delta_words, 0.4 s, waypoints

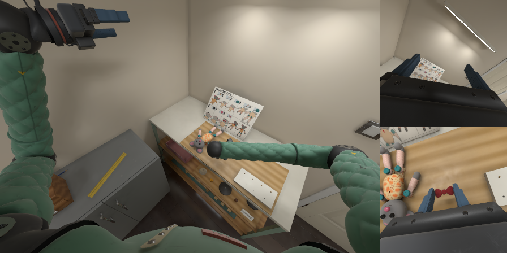R 219 724 455, 43 80 41, 69 0 -72, 44. L -207 60 453, 70 7 72, 68 -37 -63, 110. Base. Camera 1618, 0 72 69, 100 0 0

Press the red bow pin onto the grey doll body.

R left 89 down 4 away 114 cw 1 close 10 L left 1 tipaway 0 B500500500
